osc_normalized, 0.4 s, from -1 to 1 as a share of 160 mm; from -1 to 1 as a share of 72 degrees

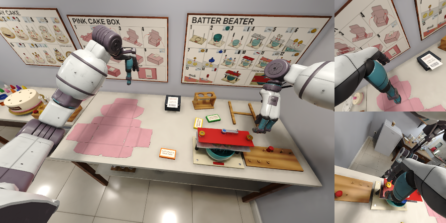R 536 -382 246, 0 0 -100, -96 28 0, 33, tips 21 31 153, 33 85 154, 9 85 155. L 743 286 347, 0 0 -100, -100 0 0, 119, tips 21 13 152, 30 -130 154, 6 -130 154. Base. Camera 106 9 748, 68 8 -73, 12 -99 0

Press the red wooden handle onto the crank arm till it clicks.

[0.016, -0.551, -0.238, 0.001, 0.000, -0.048, 0.44, 0.000, 0.000, 0.000, 0.000, 0.000, 0.000, 0.000, 0.000, 0.000, 0.000, 0.000, 0.000, 0.000, 0.000, 0.000, -1.00, 0.000, 0.000, 0.000, 0.000, 0.000, 0.000, 0.000, 0.000, 0.000, 0.000, 0.000, 0.000]
